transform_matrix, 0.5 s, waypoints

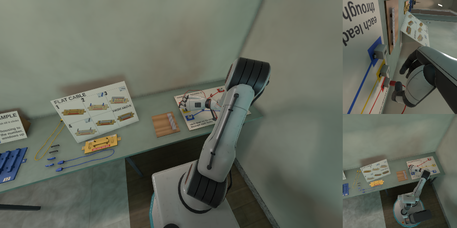R 627 -165 868, 85 8 -53, -3 99 10, 14, tips 24 42 154, 24 92 157, 9 61 104, -14 57 91, -31 57 82. Base. Camera 13 134 1580, 59 -18 -78, -29 -96 0
matrix: -0.534 -0.026 0.845 0.627 0.073 0.994 0.077 -0.165 -0.843 0.103 -0.529 0.868; gripper: 0.014; thumb: 0.024 0.042 0.154; index: 0.024 0.092 0.157; middle: 0.009 0.061 0.104; ring: -0.014 0.057 0.091; little: -0.031 0.057 0.082
base: 0.000 0.000 0.000

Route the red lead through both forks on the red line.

matrix: -0.743 0.343 0.575 0.638 0.361 0.929 -0.087 -0.175 -0.564 0.143 -0.813 0.894; middle: 0.009 0.062 0.105; ring: -0.014 0.057 0.094; little: -0.030 0.056 0.084
